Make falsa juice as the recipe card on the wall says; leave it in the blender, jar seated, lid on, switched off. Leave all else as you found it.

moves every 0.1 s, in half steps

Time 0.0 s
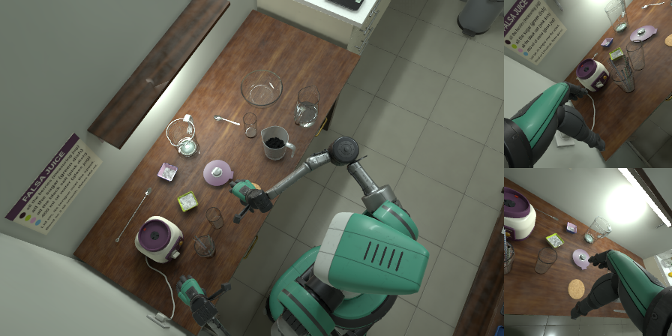C568 R476880369500600500432500573096t515488623i521606624m504606625r487607622l472604602e567826394 L436882283500600499568499426096t515512623i521394624m504394625r487393622l472396602e489897225

hold
hold
R499502495495502501500
R499504486486504504500
R500506477477508508500e507510508
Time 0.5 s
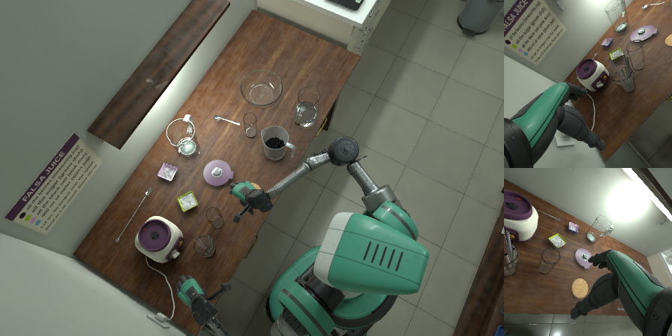C568 R476880367498600494433503574096t515488623i521606624m504606625r487607622l472604602e567826394 L436882283500600499568499426096t515512623i521394624m504394625r487393622l472396602e489897225

R498508467469512510500e510512510
R497510457459516511500e508514509
R498504448449520512500e510516510
R499502442440526512500e514526515
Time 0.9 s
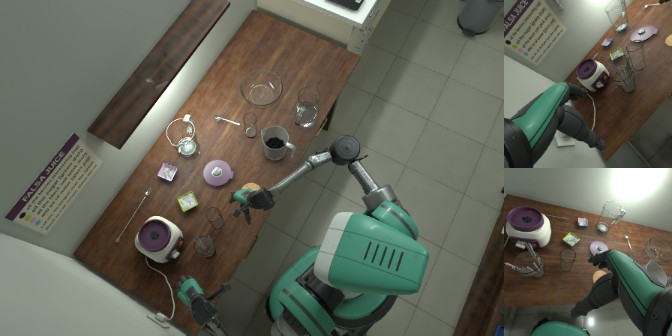C568 R475881358489595470440518578096t515488623i521606624m504606625r487607622l472604602e569829396 L436882283500600499568500427096t515512623i521394624m504394625r487393622l472396602e489897225

R498494436430530510500e518530517
R497482434422536508500e520534518
R497470434414540506500e523538520
R498460439405546501500e527540520
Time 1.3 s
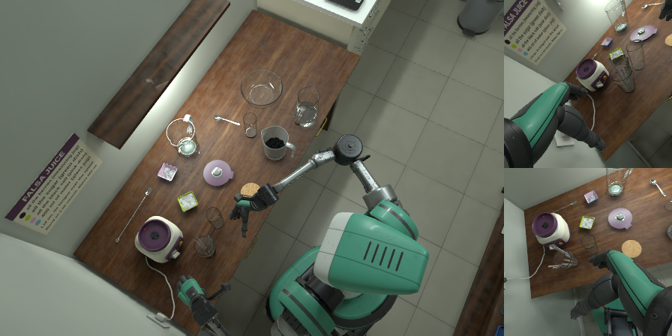C568 R474878343470566431457555571096t515488623i521606624m504606625r487607622l472604602e573836400 L436882283500600499568499426096t515512623i521394624m504394625r487393622l472396602e489897225

R499444446398550497500e532540521
R498430460390554490500e534542517
R499426474384554481500e536550518
R497412494378554476500e539546516
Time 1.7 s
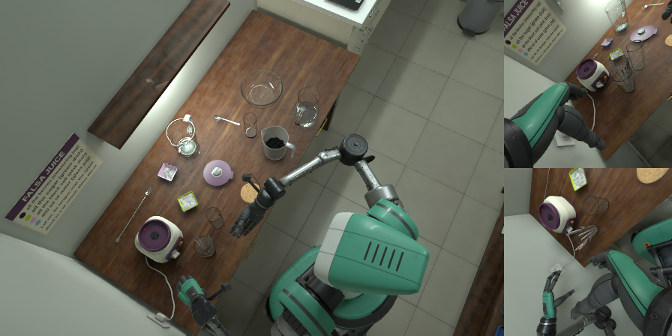C568 R472860333438500421483598513096t515488623i521606624m504606625r487607622l472604602e580844403 L436882283500600499568499426096t515512623i521394624m504394625r487393622l472396602e489897225

R498410515370554469500e544550516
R499404538362552467500e550550513
R502408564355548463500
R505412591351544462500
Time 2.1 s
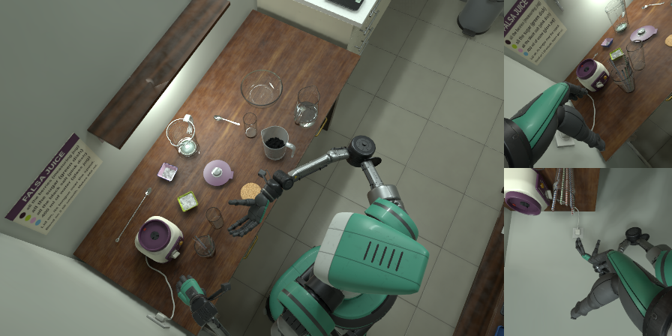C568 R471839344412462472493568427096t515488623i521606624m504606625r487607622l472604602e589853406 L436882283500600499568499426096t515512623i521394624m504394625r487393622l472396602e489897225

R510428614346540462500
R516444632343534465500
R524462643341530471500
R530482649343528476500e561548494
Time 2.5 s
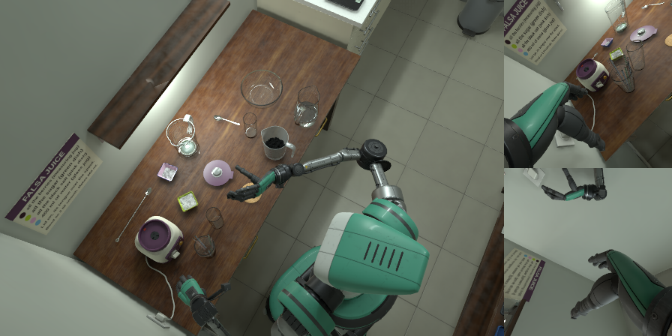C568 R474830370405481524480481404096t515488623i521606624m504606625r487607622l472604602e602863406 L436882283500600499568499426096t515512623i521394624m504394625r487393622l472396602e489897225

R540500648345526480500e562536492
R547514643349526489500e563530490
R554532635355526495500e560526488
R560544625364528500500e558520487
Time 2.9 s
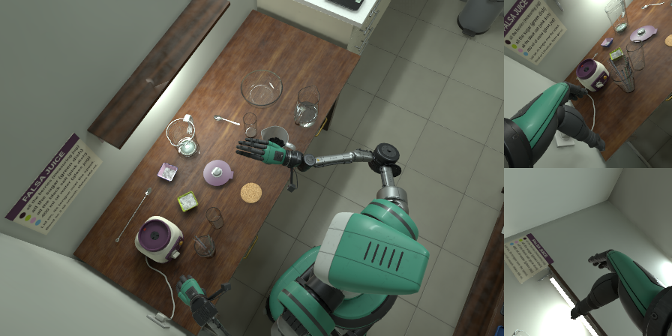C568 R485836402411530535464408485096t515488623i521606624m504606625r487607622l472604602e615868404 L436882283500600499568499426096t515512623i521394624m504394625r487393622l472396602e489897225

R563554615372530505500e556514486
R567558601382532508500e552508486
R567562587390534510500e549506487
R568564574402536510500e544502488
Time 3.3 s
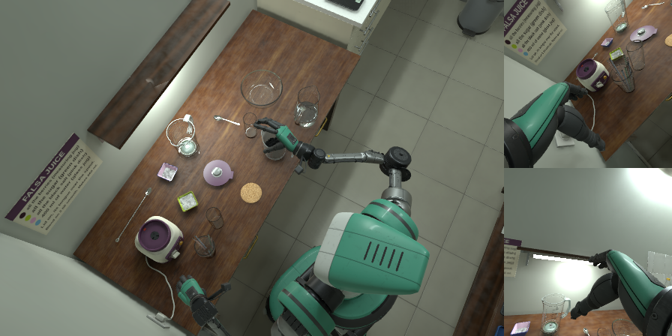C568 R499848421414546521476428565096t515488623i521606624m504606625r487607622l472604602e626870402 L436882283500600499568499426096t515512623i521394624m504394625r487393622l472396602e489897225

R567562560413538510500e541498489
R566560550423536509500e536496490
R560554539432534509500e531494490
R556550530442532508500e526494492
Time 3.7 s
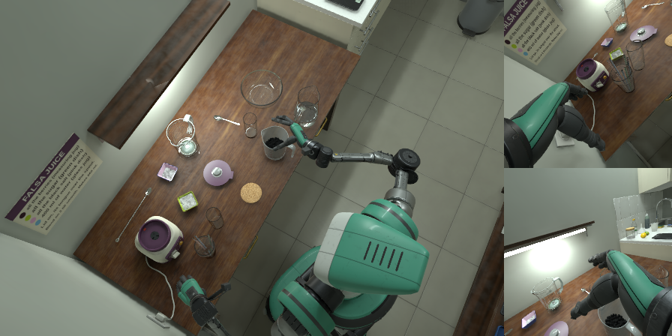C568 R511859429414549516498466594096t515488623i521606624m504606625r487607622l472604602e634870399 L436882283500600499568499426096t515512623i521394624m504394625r487393622l472396602e489897225

R550540522453530505500e522494494
R544536516463526504500e515496495
R535526511470522504500e512496495 L500498500
R526520508478516501500e509496496
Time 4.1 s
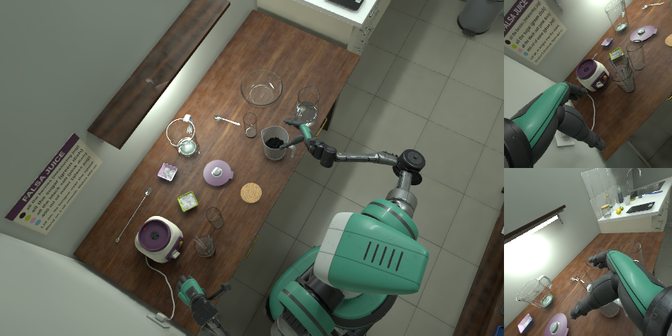C568 R521867433415549518519496598096t515488623i521606624m504606625r487607622l472604602e638869398 L436882283500600499568499426096t515512623i521394624m504394625r487393622l472396602e489897226

R516512505488510500500
R508504502496504500500
hold
hold
R498500499500500500500
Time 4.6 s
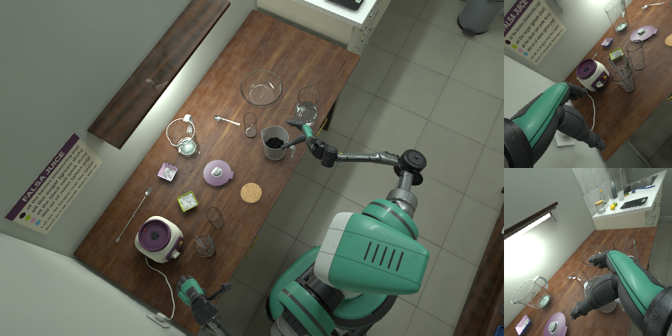C568 R522868434415550519521500598096t515488623i521606624m504606625r487607622l472604602e639868397 L436882283500600499568499426096t515512623i521394624m504394625r487393622l472396602e489897225

B501498499
R500500500 B505492498
B511483496
B517474493
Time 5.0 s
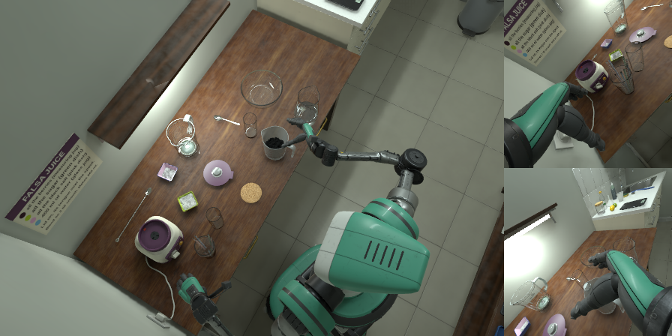C568 R523868436416550520522499598096t515488623i521606624m504606625r487607622l472604602e640868401 L437882286500600500567500426096t515512623i521394624m504394625r487393622l472396602e490897229

B522466491
B527458489
B530452487
B533447486
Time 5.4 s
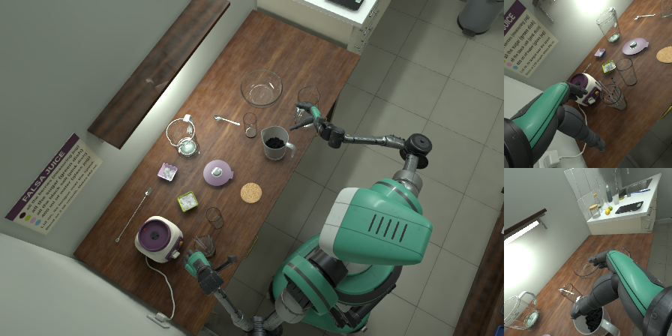C568 R531868454416550522525500597096t515488623i521606624m504606625r487607622l472604602e649868417 L441882306500600499565500424096t515512623i521394624m504394625r487393622l472396602e493897251

B536444485
B538441484
B538439483
B538439484
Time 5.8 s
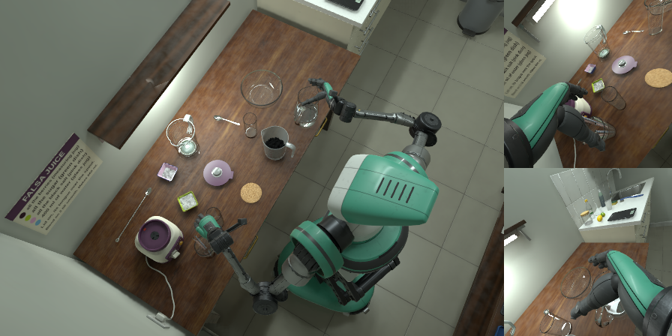C568 R548869487417550526529500596096t515488623i521606624m504606625r487607622l472604602e662868441 L450882344500600499562499421096t515512623i521394624m504394625r487393622l472396602e499897282

B538440484
B536443485
B534446486
B531452487
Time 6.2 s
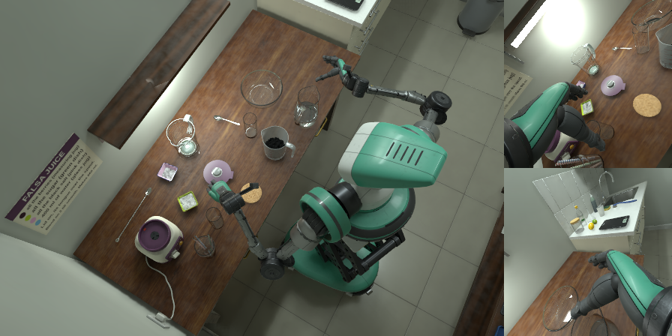C568 R564869515418550529533500594096t515488623i521606624m504606625r487607622l472604602e676868464 L460882376500600499558499419096t515512623i521394624m504394625r487393622l472396602e506897312

B527458488
B522465491
B517473493
B512482495
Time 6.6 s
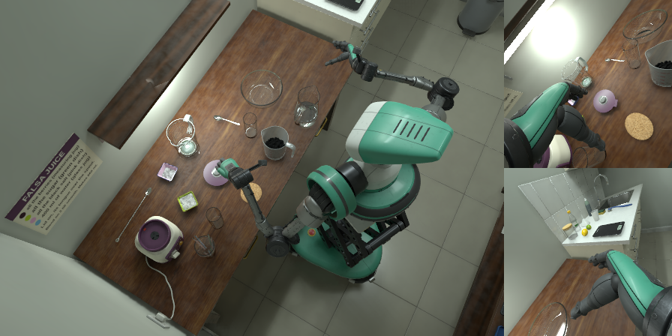C568 R576869533419550531536500593096t515488623i521606624m504606625r487607622l472604602e685868478 L468882397500600499556499417096t515512623i521394624m504394625r487393622l472396602e511897331

B506491497
hold
hold
hold
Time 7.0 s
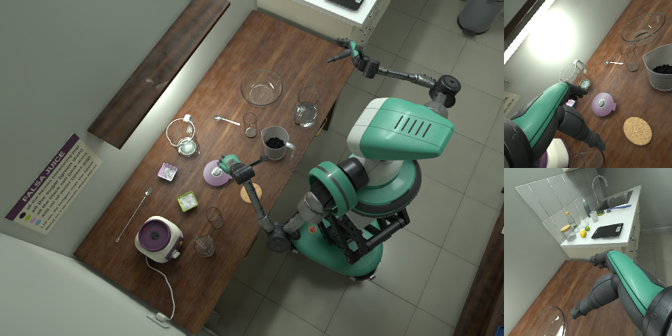C568 R577868535419550532537500593096t515488623i521606624m504606625r487607622l472604602e687868480 L468882399500600499555499417096t515512623i521394624m504394625r487393622l472396602e512897334

hold
hold
hold
Lt500504499i500495498m500498499
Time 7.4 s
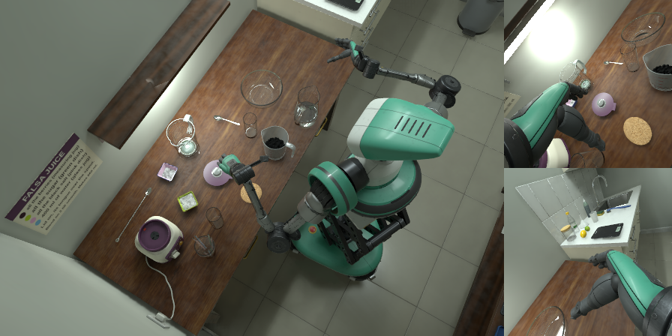C568 R577869535419550532537500593096t515488623i521606624m504606625r487607622l472604602e687868480 L469882400500600499555499417096t515512623i521394624m504394625r487393622l472396602e512897334

Lt498512494i500491495m500491495r500495497l500498498
Lt501519489i500480487m500483489r500487492l499491494
Lt501518486i500481485m500482487r500483489l499487490
Lt502513489i500486488m500489491r500483488l497481483
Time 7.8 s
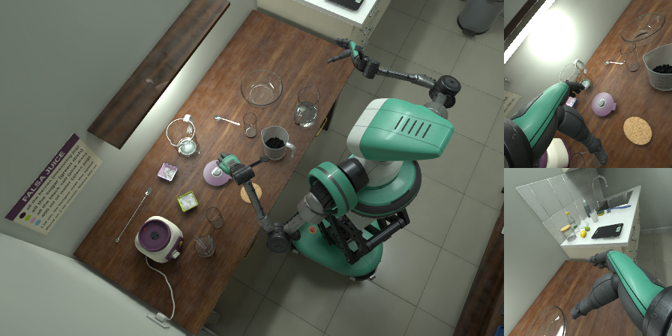C568 R577868535419550532537500593096t515488623i521606624m504606625r487607622l472604602e687868480 L469882399500600499555499417096t515530613i521377614m504378615r487381614l471389597e512897334

Lt500506494i500493493m500491493l498487487
Lt499503497m500495496r500493494
Lr500497497l500497496
L496498502
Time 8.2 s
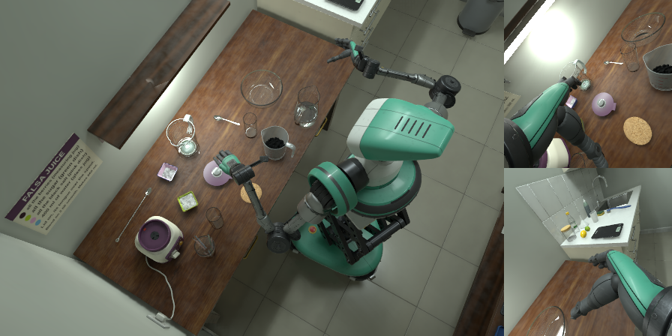C568 R577869535419550532537500593096t515488623i521606624m504606625r487607622l472604602e687868480 L469882400500600499555499417096t515536607i521370607m504370609r487370606l469376585e512897334

L482492515506496497500e488486493
L461486531515490495500e477476491
L444482546523486492500e471478506
L433480556528482491500
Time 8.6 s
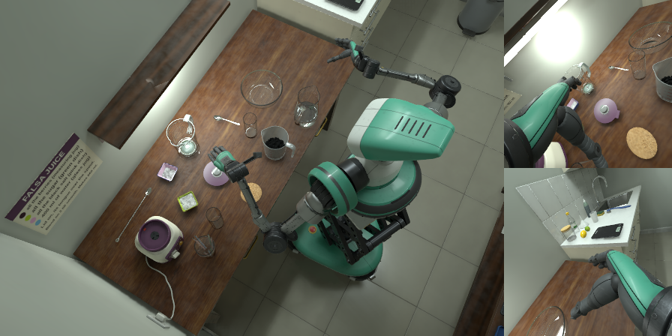C568 R577868534419550532537500593096t515488623i521606624m504606625r487607622l472604602e687868480 L462879405503600508560505420096t515537606i521370607m504370608r487369605l470376585e508893334

L430480561531480490500
L430482561534480489500
L432486558534480489500
L434490554534480489500
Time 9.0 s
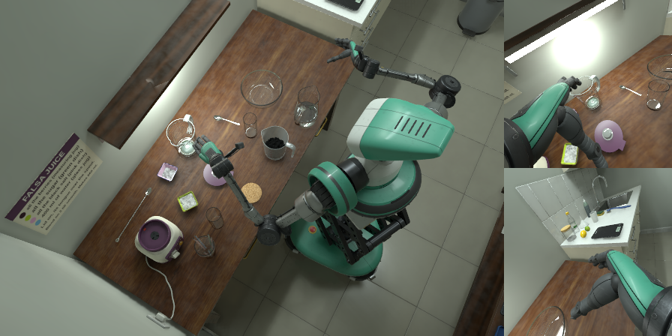C568 R577869535419550532537500593096t515488623i521606624m504606625r487607622l472604602e687868480 L450876417508596527570514430096t515537606i521370607m504370608r487369605l470376585e503892342

L437494549534480489500
L441500547534480489500
L444506541533478491500
L447510536533478491500
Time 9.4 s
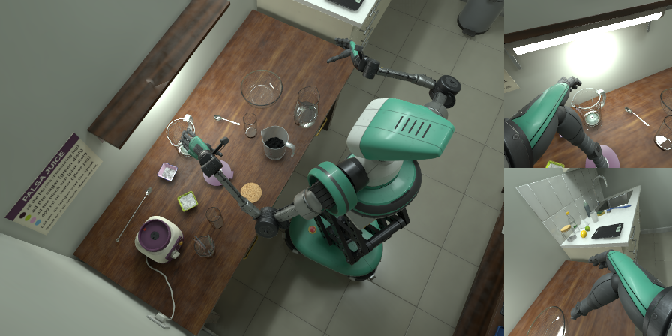C568 R577869535419550532537500593096t515488623i521606624m504606625r487607622l472604602e687868480 L436875429510585552581523447096t515537606i521370607m504370608r487369605l470376585e502894350

L451514532534478489500
L453518529534480489500
L456524523532480488500
L460528521532480488500
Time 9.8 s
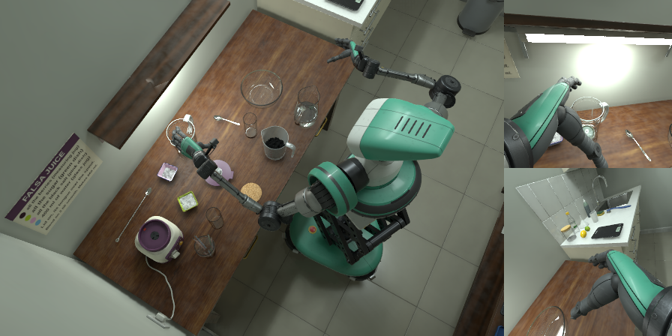C568 R577869535419550532537500593096t515488623i521606624m504606625r487607622l472604602e687868480 L427878435508572569589526462096t515537606i521370607m504370608r487369605l470376585e506899357

L463532516532478488500
L467538513531478490500
L470542508531480490500
L473546503532480488500
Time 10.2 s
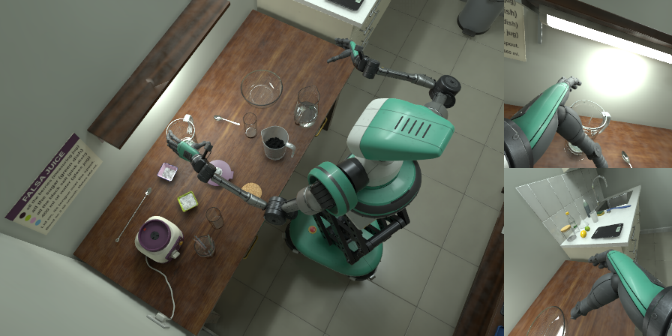C568 R577869535419550532537500593096t515488623i521606624m504606625r487607622l472604602e687868480 L419885439502552586596524484096t515537606i521370607m504370608r487369605l470376585e512904364

L475550499532480488500
L478554494532478488500
L482560492532478488500
L486564488532480488500
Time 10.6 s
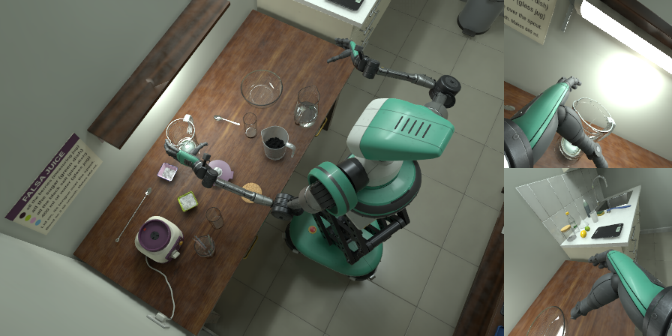C568 R577869535419550532537500593096t515488623i521606624m504606625r487607622l472604602e687868480 L414896439492531595598517503096t515537606i521370607m504370608r487369605l470376585e520908369

L488568484531480490500
L490570481531480490500e530514504
L494572478529480489500e523512488
L497570477527482490500e518510485
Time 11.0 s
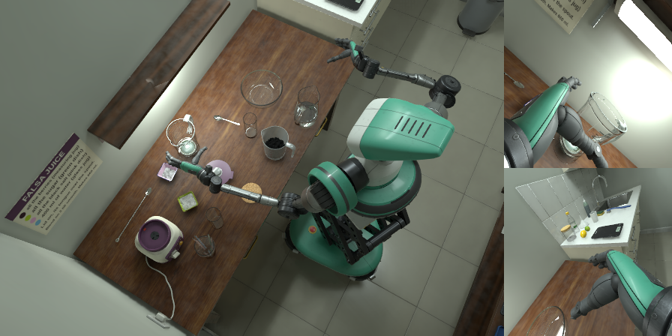C568 R577869535419550532537500593096t515488623i521606624m504606625r487607622l472604602e687868480 L411909436480511597598507519096t515537606i521370607m504370608r487369605l470376585e526911370

L499556478523486492500
L499542486517490494500
L501520494
hold
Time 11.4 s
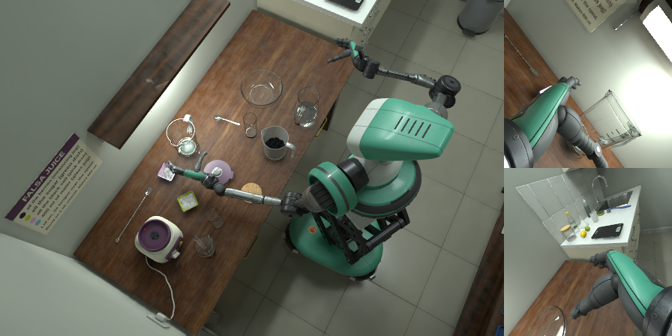C568 R577869535419550532537500593096t515488623i521606624m504606625r487607622l472604602e687868481 L411918433473500596596500527096t515537606i521370607m504370608r487369605l470376585e529912372

hold
hold
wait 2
L498498499
hold
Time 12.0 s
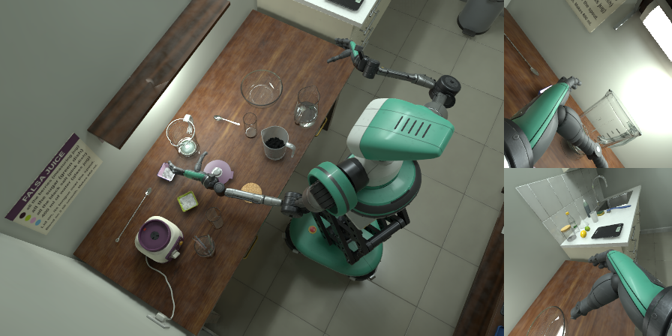C568 R577869535419550532537500593096t515488623i521606624m504606625r487607622l472604602e687868481 L411918432473500596596500527096t515537606i521370607m504370608r487369605l470376585e529912372

hold
hold
L496500519
L490500538
L485500558500498500500
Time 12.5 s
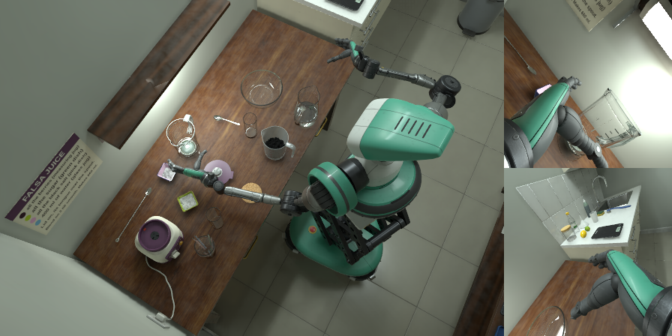C568 R577868534419550532537500593096t515488623i521606624m504606625r487607622l472604602e687868481 L410918436473500596596500527096t515537606i521370607m504370608r487369605l470376585e527911375

L481500565
L482500563
L483500557
L486500548
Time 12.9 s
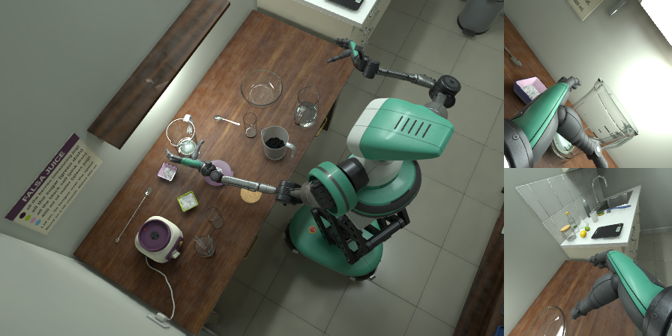C568 R577869535419550532537500593096t515488623i521606624m504606625r487607622l472604602e687868481 L406918449472500596596500528096t515537606i521370607m504370608r487369605l470376585e522907385

L490498538
L494500522
L498500508
hold
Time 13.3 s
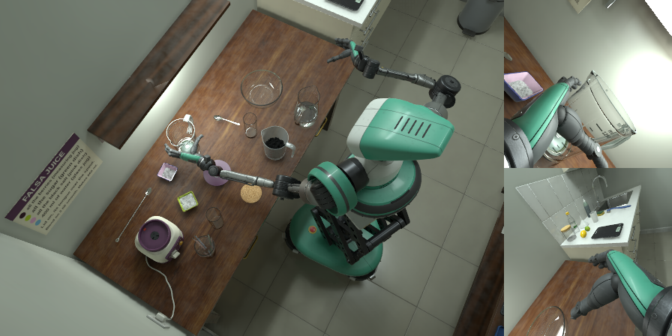C568 R577869535419550532537500593096t515488623i521606624m504606625r487607622l472604602e687868481 L405918454472500596596500528096t515537606i521370607m504370608r487369605l470376585e520904389

hold
hold
Lt500497503i500503503m500503503r500503503l501503504
Lt500495505i500506505m500505505r500506505l502505506
Li500506505m500505504l502505506
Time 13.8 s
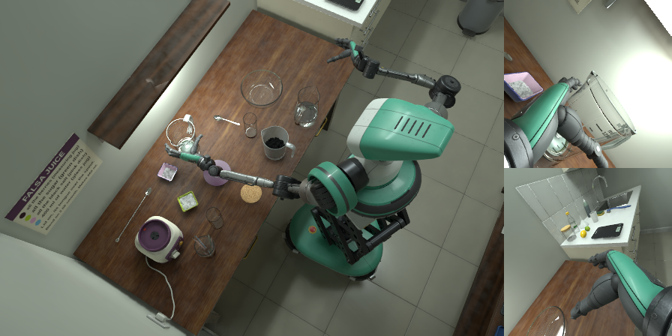C568 R577869535419550532537500593096t515488623i521606624m504606625r487607622l472604602e687868481 L405918454472500596596500528096t515535609i521373610m504372611r487372607l471380589e520904389

Lt500501498i500506505m500506504r500506505l501505505
Li500505504m500506504r500505504l500505505
Li500506504m500505504r500505504l500505505
Lt500501499i500506504m500504504r500506504l500505504
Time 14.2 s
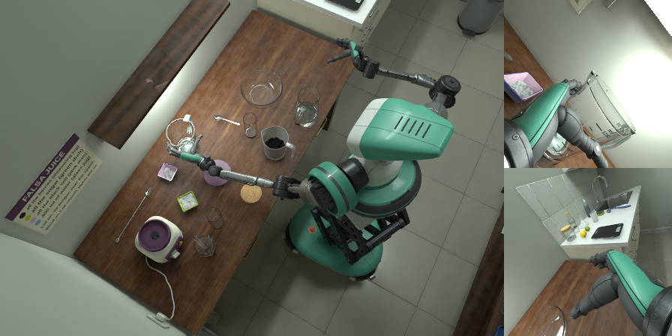C568 R577869535419550532537500593096t515488623i521606624m504606625r487607622l472604602e687868481 L405918454472500596596500528096t515535607i521379615m504379615r487378612l472385595e520904389

Li500505504m500504504r500506504l500505504
Li500505503m500505504r500505504l500504503
Li500506504m500506504r500505503l500504503
Li500506504m500507504r500506503l500506504
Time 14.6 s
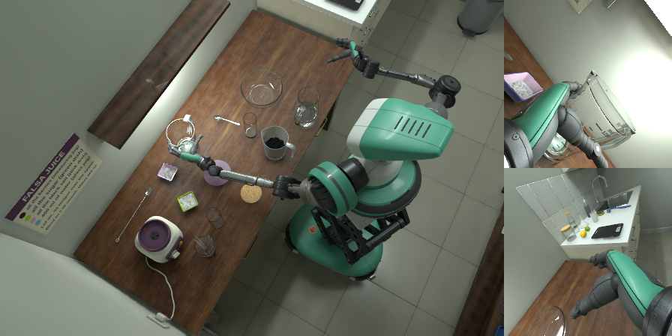C568 R577869535419550532537500593096t515488623i521606624m504606625r487607622l472604602e687868481 L405918454472500596596500528096t515536607i521387620m504385621r487386618l472392600e520904389

Li500504502m500507503r500506503l500506504
Li500500499m500506503r500505503
Li500500499m500506502r500504502l500503502
Li500498498m500505501r500505501l501504502
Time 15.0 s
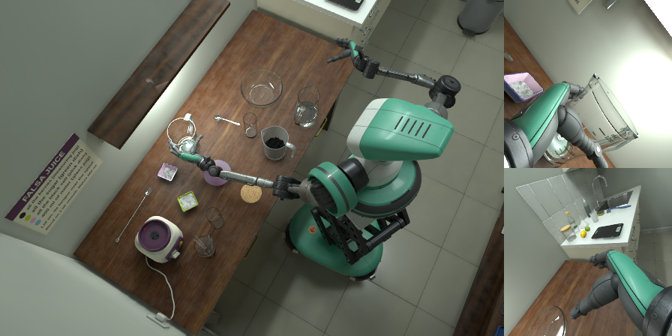C568 R577869535419550532537500593096t515488623i521606624m504606625r487607622l472604602e687868481 L405918454472500596596500528096t515537606i521389622m504393625r488392621l472398604e520904389

Li500498498m500505500r500505500
Li500498498m500505500r500505500l500503501
Lt500493505i500509503m500503500r500504500l500499500
Lt500475515i500524506m500510501
